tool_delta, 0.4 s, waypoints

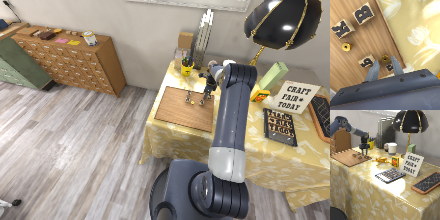R 302 701 602, 0 100 0, 45 0 90, 36. Base. Camera 751, 0 83 56, 100 0 0

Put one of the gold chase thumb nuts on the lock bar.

R500501520 B500500500
